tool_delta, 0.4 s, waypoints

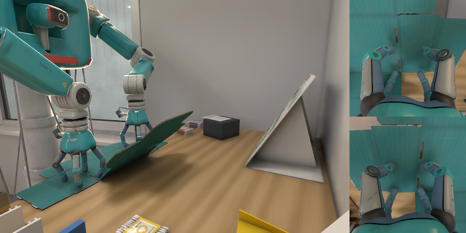R -254 262 519, 0 100 0, 97 0 25, 70, tips 0 -42 123, 42 0 123, 0 42 123, -42 0 123. L -137 247 728, 1 100 -2, -25 2 97, 69, tips 0 42 123, 42 0 123, 0 -40 123, -42 0 123. Base. Camera 1057, 0 20 98, 100 2 0

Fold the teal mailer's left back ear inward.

R498500509501500500508t500500500i501500500m500508501r496500501 L524558484519496500502t500500500i500500500m500499501r500500500 B500500500
